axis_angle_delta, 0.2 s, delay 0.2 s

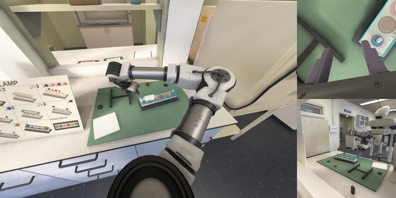R 705 118 111, 45 -17 -88, -35 -94 0, 50. Base. Head 3 46. Camera 251 4 518, 70 3 -71, 5 -100 0

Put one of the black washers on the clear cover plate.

position: -1.7 8.8 -1.3; rotation: 0.01 0.02 1.00 24.7
base: 0.0 0.0 0.0
head: 0.1 0.0
